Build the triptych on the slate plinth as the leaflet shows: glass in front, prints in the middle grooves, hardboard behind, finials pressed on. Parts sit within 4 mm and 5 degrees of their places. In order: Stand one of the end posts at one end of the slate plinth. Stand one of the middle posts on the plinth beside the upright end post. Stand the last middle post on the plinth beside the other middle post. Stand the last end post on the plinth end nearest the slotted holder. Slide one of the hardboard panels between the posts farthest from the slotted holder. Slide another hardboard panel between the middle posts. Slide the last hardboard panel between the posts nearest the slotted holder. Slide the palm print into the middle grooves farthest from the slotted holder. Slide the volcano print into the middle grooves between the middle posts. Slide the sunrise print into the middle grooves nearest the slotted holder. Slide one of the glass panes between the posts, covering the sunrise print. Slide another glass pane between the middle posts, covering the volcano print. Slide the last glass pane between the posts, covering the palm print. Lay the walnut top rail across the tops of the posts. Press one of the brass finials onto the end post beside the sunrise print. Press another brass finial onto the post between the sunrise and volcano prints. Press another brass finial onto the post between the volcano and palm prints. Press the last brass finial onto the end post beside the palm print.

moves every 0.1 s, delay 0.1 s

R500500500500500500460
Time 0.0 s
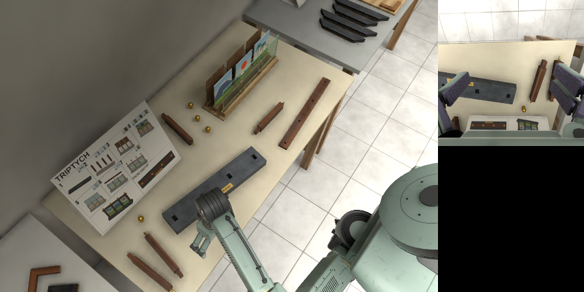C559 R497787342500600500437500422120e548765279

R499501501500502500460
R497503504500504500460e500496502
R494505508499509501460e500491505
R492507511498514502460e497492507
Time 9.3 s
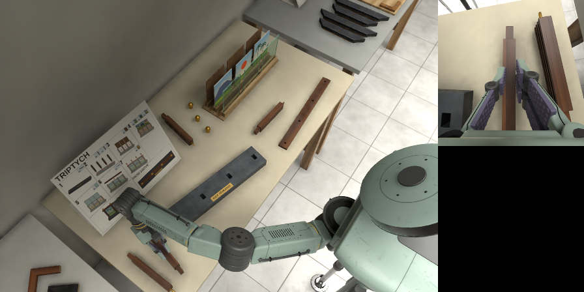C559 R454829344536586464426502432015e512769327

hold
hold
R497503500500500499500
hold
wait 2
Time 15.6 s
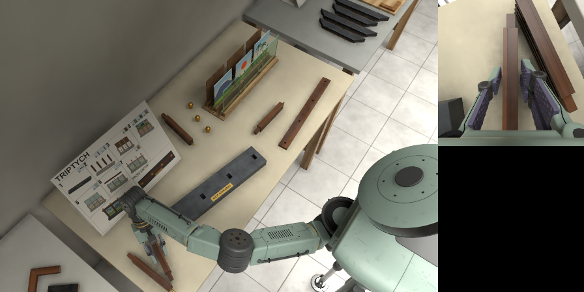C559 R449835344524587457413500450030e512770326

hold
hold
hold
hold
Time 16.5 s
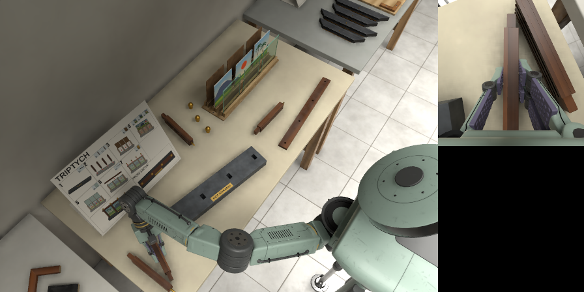C559 R449834344524587457413500450021e512769326

R498477504506500504500
R497478506510499507500e511484487
R496481510513498509500e513484483
R496483512516498510500
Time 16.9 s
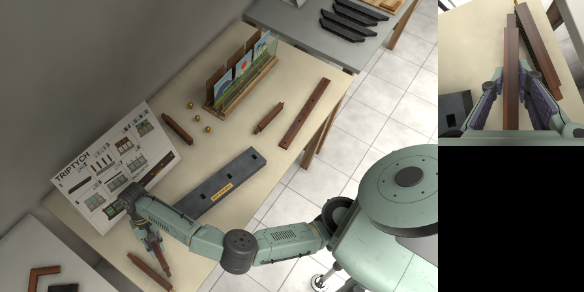C559 R448826345520591464413499450021e515765324

R496483512516498510500e515496473
R497483512516498511500e514503470
R498484512516498511500e513508469
R499484513516498510500e514511469
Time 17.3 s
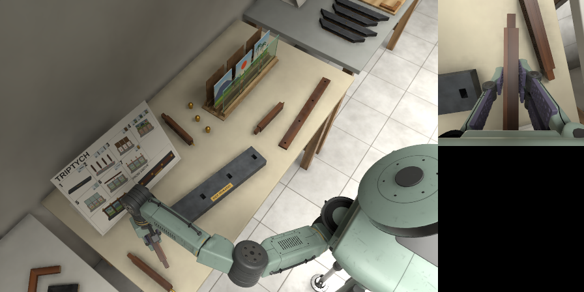C559 R446818350506599485415497447021e521762314

R500483513516498510500e514510471
R502484514516499511500e515513470
R503485514516499511500e514517471
R505485514517498511500e515519471
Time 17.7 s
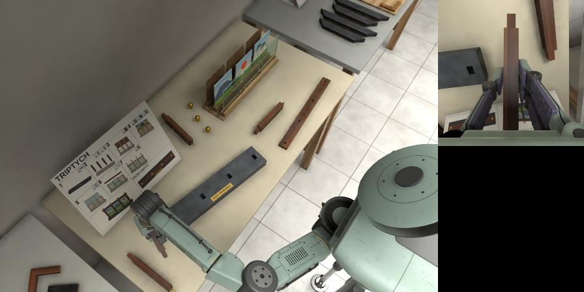C559 R446812356490599507417496444021e526766302

R506486514516498510500e517516473
R509487514516498510500e519516473
R510488514516499510500e520517474
R511490513516499511500e521520474
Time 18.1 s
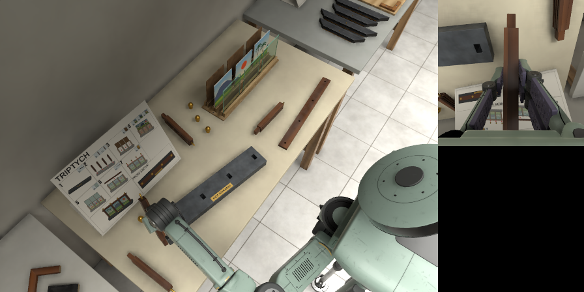C559 R449806362475593529419496441021e533773290

R513491513517499511500e522522475
R515492513517498511500e522527476
R515494512516498510500e522528478
R516496512516499511500e523532479
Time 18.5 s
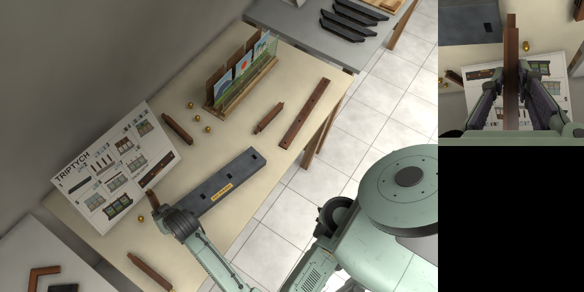C559 R454802367460579547421497439021e542782280

R517499511516499511500e524534481
R516502508515499510500e523537484
R514506506513499509500
R509509503510499506500
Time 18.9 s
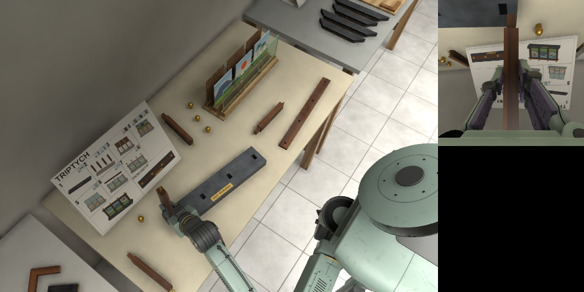C559 R461801371448559562423499436021e552795272

R505511502506500503500
R502509500
R501507500
R501504500500500500500e503499498
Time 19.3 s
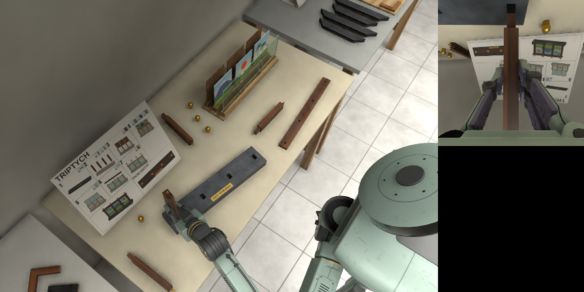C559 R463805372445550567423501436021e556805270

hold
hold
hold
hold
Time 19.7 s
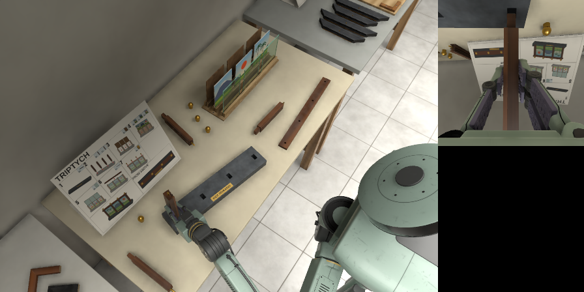C559 R464806372445550567423501436021e557805270

hold
R499500500
R499502500500499501500
R500504500
R500505500
R500506499
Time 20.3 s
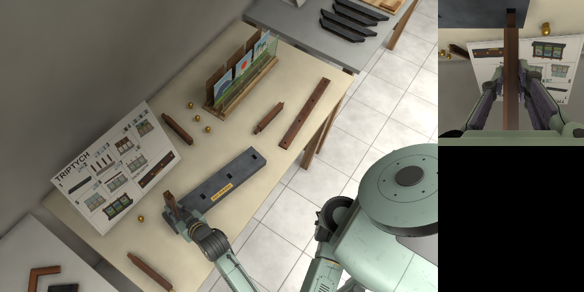C559 R463807372444549566424500435021e557805270

R500506500
R500506500
R500506500
R500506500
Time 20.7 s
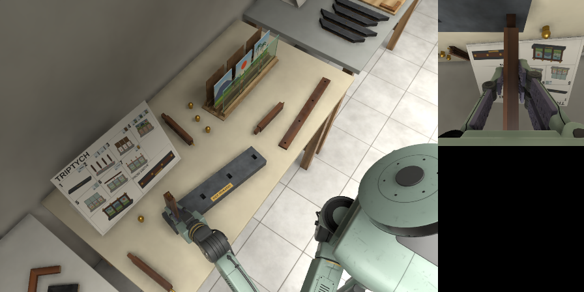C559 R463809372444549566424500435021e558807270

R500505500
R500505500
R500506500
R500506500
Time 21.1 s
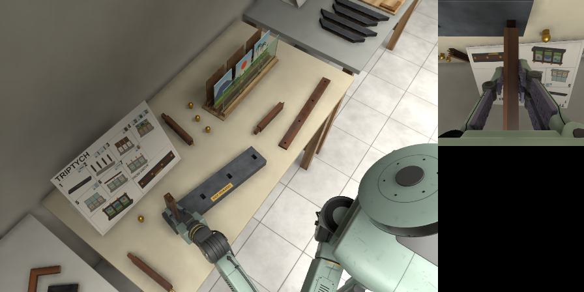C559 R463811372444549566424500435021e558808270

R500506500
R500505500
R500506500
R500504499
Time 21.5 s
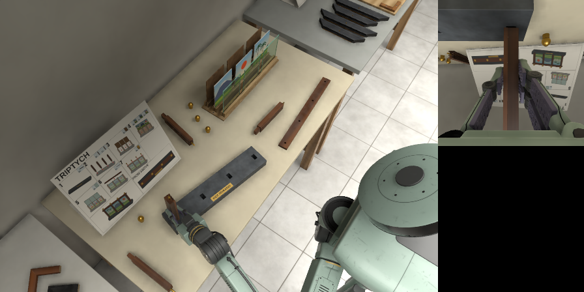C559 R463814372444549566424500435021e558810270

hold
hold
hold
R500500500500499500518
hold
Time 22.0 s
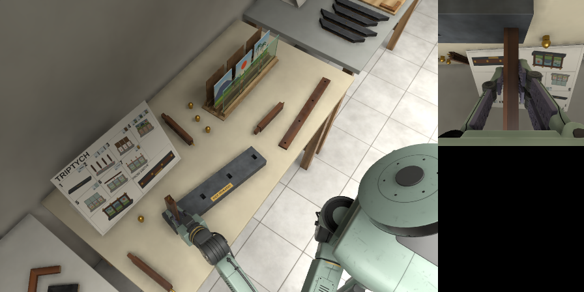C559 R463815372444549567424501435021e559811270

hold
hold
hold
hold
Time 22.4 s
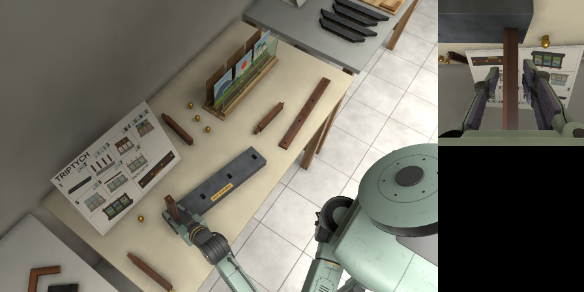C559 R463815372443549566424501435039e559811270

R502499497e503496498
R506496493
R508491485500500501500
R506485477501499502500
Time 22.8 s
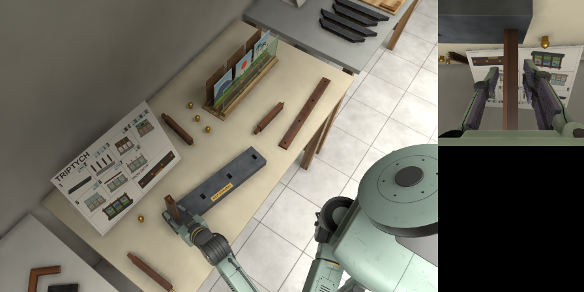C559 R464814371443549566424501435039e560810269

R494481471502498503506
R477480470503496505500e503503500
R462481471504495507500e495502502
R456480471504493509500
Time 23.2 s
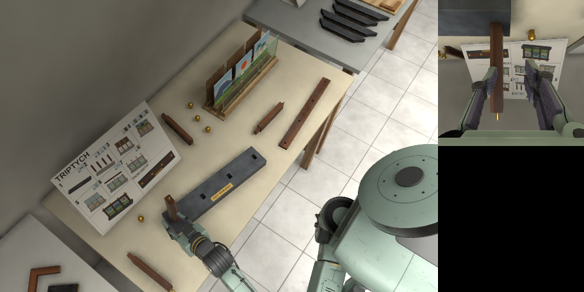C559 R462807360439545565426499432045e565811267

R456479469504493509500
R456477468503492510500e487504506
R456475467503492511500e488501505
R459473469503491511500e488499505
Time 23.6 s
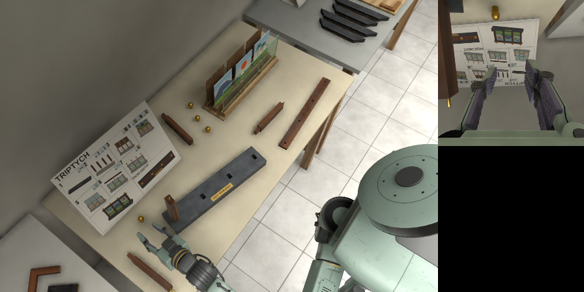C559 R444799348429534561433494426045e560813269

R460471468503491512500e487501506
R462468469503491512500e485499507
R462465469504491512500e483497508
R464462472505490513500e483495508
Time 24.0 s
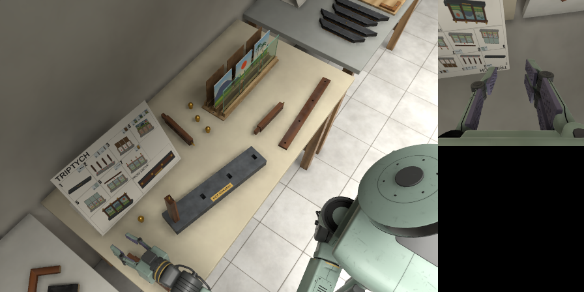C559 R428787335418519554444488418045e555813272

R466460475505490513500e482494509
R468456477506491513500e480494511
R470452480507492514500e479491512
R472451484508492515500
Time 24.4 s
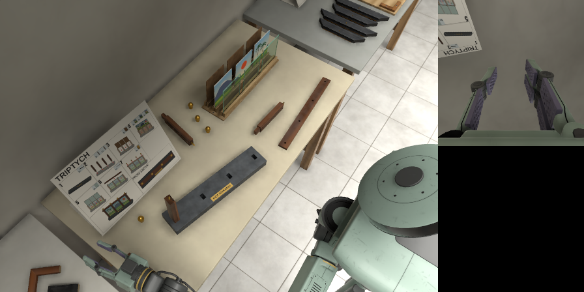C559 R413771324410501544456485411045e547811276

R474447489508493515500
R477447494509494515500e475488518
R479443498511495516500
R482444502512495516500
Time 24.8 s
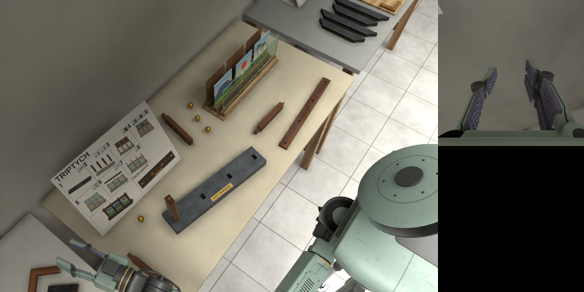C559 R402751319409479535467488406045e537806283

R484445506512496516500
R487446510513497516500
R489447512514498516500
R490454514515499514500
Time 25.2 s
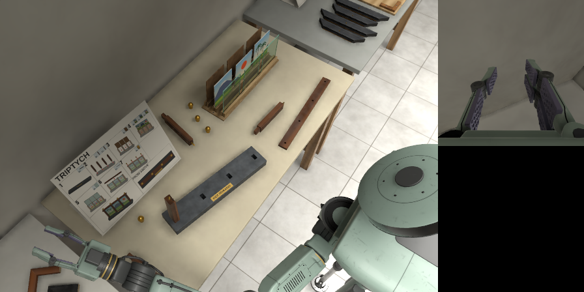C559 R396728321415454524474497403045e525803294

R492458516516499514500
R493463518517498513500
R493469519517498512500
R493475519517498510500
